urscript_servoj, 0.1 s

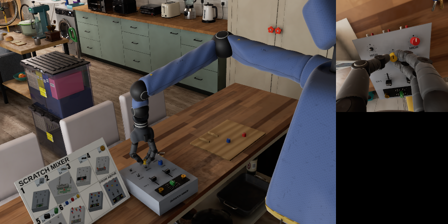R joints 97 7 -112 81 -69 10 -84, 820 98 124, 0 1 -100, -36 -93 -1, 7, tips 0 -16 176, 15 16 178, -15 13 177. Torso joints 876. Base. Camera -265 1044 1087, 62 -64 -45, -73 -68 -5
servoj([1.6969, 0.1264, -1.9601, 1.4194, -1.2034, 0.1770, -1.4747])
rq_move(243)
set_thumb([0.000, -0.016, 0.176])
set_index([0.015, 0.016, 0.178])
set_middle([-0.015, 0.013, 0.177])
set_torso([0.876])
set_base([0.000, 0.000, 0.0000])

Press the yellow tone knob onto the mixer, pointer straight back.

servoj([1.6957, 0.1245, -1.9612, 1.4208, -1.2020, 0.1717, -1.4719])
rq_move(255)
set_thumb([0.000, -0.005, 0.172])
set_index([0.015, 0.006, 0.174])
set_middle([-0.015, 0.005, 0.174])
set_base([0.000, 0.000, 0.0006])
